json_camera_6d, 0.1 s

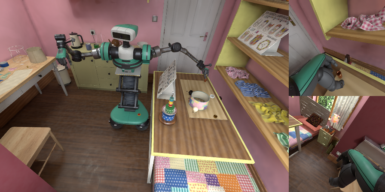R -614 -246 1115, 13 76 63, 3 63 -77, 39, tips 15 10 125, 15 83 126, 6 44 74, -10 40 66, -21 39 59. L 735 -229 1620, 27 87 40, -66 47 -59, 32, tips 15 -14 124, 15 -79 126, 6 -44 74, -10 -40 66, -21 -39 59. Base. Camera 1705, 3 -77 -64
{"right": {"position": [-0.614, -0.246, 1.115], "rotation": [0.991, -0.122, -0.062, 0.029, 0.633, -0.774], "gripper": 0.039, "thumb": [0.015, 0.010, 0.125], "index": [0.015, 0.083, 0.126], "middle": [0.006, 0.044, 0.074], "ring": [-0.010, 0.040, 0.066], "little": [-0.021, 0.039, 0.059]}, "left": {"position": [0.735, -0.229, 1.620], "rotation": [0.706, 0.107, -0.701, -0.656, 0.473, -0.588], "gripper": 0.032, "thumb": [0.015, -0.014, 0.124], "index": [0.015, -0.079, 0.126], "middle": [0.006, -0.044, 0.074], "ring": [-0.010, -0.040, 0.066], "little": [-0.021, -0.039, 0.059]}, "base": [0.000, 0.000, 0.000]}

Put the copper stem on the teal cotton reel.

{"right": {"position": [-0.614, -0.245, 1.115], "rotation": [0.991, -0.120, -0.062, 0.029, 0.633, -0.773], "gripper": 0.039, "thumb": [0.015, 0.010, 0.125], "index": [0.015, 0.084, 0.126], "middle": [0.006, 0.044, 0.074], "ring": [-0.010, 0.040, 0.066], "little": [-0.021, 0.039, 0.059]}, "left": {"position": [0.743, -0.227, 1.635], "rotation": [0.707, 0.107, -0.699, -0.653, 0.478, -0.587], "gripper": 0.032, "thumb": [0.015, -0.014, 0.124], "index": [0.015, -0.079, 0.126], "middle": [0.006, -0.044, 0.074], "ring": [-0.010, -0.040, 0.066], "little": [-0.021, -0.039, 0.059]}, "base": [0.000, 0.000, 0.000]}
